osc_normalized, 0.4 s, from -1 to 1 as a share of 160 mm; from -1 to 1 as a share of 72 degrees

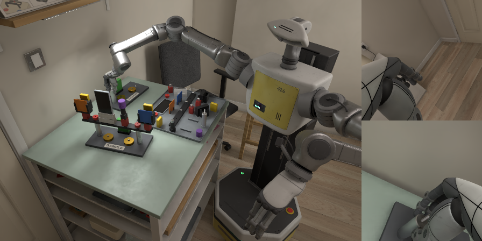R 553 -743 98, 0 0 -100, 22 -98 0, 20, tips 15 31 135, 28 67 136, 6 66 135, -11 46 60. L 604 338 233, 0 0 -100, -100 0 0, 104, tips 9 10 133, 25 -112 135, 6 -113 135, -11 -113 131. Base. Camera 1037 517 872, -49 -63 -61, -79 61 0

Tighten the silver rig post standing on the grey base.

[0.000, 0.002, -0.003, 0.004, 0.000, 0.409, 0.44, -0.006, -0.039, 0.001, -0.001, 0.041, 0.001, 0.002, 0.046, 0.003, 0.000, -0.001, 0.011, 0.000, 0.000, 0.000, 0.000, 0.000, 0.000, -1.00, 0.000, 0.000, 0.000, 0.000, 0.000, 0.000, 0.000, 0.000, 0.000, 0.000, 0.000, 0.000, 0.000, 0.000, 0.000]
